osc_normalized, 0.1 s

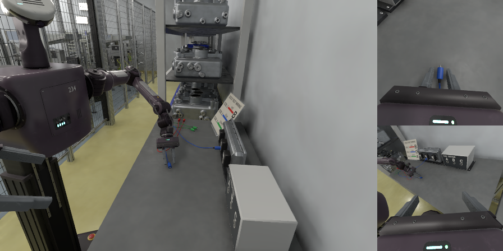R 333 -302 1174, 46 69 -56, 73 -65 -21, 110. L 417 257 868, 29 -58 -77, -89 -45 0, 31. Base. Camera 677 -549 1433, -19 90 -40, 97 22 3

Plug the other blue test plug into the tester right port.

[0.000, 0.000, 0.000, 0.000, 0.000, 0.000, -1.00, 0.001, -0.007, -0.023, 0.000, 0.000, 0.000, 0.44, 0.000, 0.000, 0.000]
